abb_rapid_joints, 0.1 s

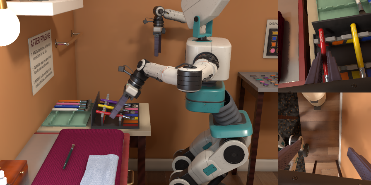R joints 0 113 23 107 -61 103 -155, 339 -414 214, 0 0 -100, 0 -100 0, 128. L joints 116 81 -117 136 -119 73 -110, 445 337 57, 55 10 -83, 17 -99 0, 13. Torso joints 203. Base. Camera 94 1713 580, 16 -95 -28, -99 -17 1
T_ROB_R: MoveAbsJ [-0.2,113.0,23.0,107.3,-60.6,102.9,-154.5], vmax, fine, tool0;
T_ROB_R: g_MoveTo 128.0;
T_ROB_L: MoveAbsJ [116.3,80.9,-116.7,136.3,-119.1,73.2,-110.1], vmax, fine, tool0;
T_ROB_L: g_MoveTo 12.6;
Set_torso [203.4];
Set_base [0.0,0.0,0.0];

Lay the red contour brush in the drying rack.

T_ROB_L: MoveAbsJ [116.2,80.9,-116.8,136.2,-119.3,73.1,-110.1], vmax, fine, tool0;
T_ROB_L: g_MoveTo 32.6;
